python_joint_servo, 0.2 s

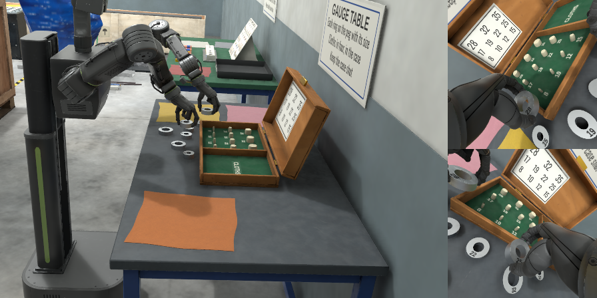R joints 132 24 -130 129 -109 64 -64, 450 -83 88, 0 0 -100, 98 -17 0, 42, tips 13 13 104, 20 68 105, 5 67 105, -9 36 47, -18 35 43. L joints 117 38 -120 112 72 -48 61, 535 90 87, -1 0 -100, -93 37 1, 44, tips 13 -12 104, 20 -68 105, 5 -69 105, -9 -36 47, -19 -35 43. Torso joints 649. Base. Camera 471 -1783 703, 7 92 -39, 100 -5 7
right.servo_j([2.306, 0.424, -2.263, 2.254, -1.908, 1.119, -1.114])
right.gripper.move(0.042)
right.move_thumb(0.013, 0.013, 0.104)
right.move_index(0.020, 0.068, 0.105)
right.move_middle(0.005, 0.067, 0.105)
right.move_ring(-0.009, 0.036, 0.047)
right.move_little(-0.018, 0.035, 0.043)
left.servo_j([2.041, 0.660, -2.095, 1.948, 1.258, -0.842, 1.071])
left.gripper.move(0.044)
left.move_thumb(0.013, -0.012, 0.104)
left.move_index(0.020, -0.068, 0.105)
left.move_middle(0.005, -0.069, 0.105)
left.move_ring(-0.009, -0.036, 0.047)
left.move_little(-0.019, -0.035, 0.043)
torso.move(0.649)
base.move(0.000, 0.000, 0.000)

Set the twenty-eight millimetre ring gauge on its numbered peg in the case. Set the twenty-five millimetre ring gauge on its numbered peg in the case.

right.servo_j([2.306, 0.424, -2.263, 2.255, -1.908, 1.119, -1.113])
right.gripper.move(0.027)
right.move_thumb(0.015, 0.038, 0.098)
right.move_index(0.019, 0.056, 0.103)
right.move_middle(0.005, 0.056, 0.103)
right.move_ring(-0.009, 0.035, 0.047)
right.move_little(-0.018, 0.034, 0.043)
left.servo_j([1.973, 0.576, -2.062, 1.726, 1.422, -0.741, 0.751])
left.gripper.move(0.029)
left.move_thumb(0.015, -0.036, 0.098)
left.move_index(0.019, -0.056, 0.104)
left.move_middle(0.005, -0.056, 0.102)
left.move_little(-0.018, -0.035, 0.043)
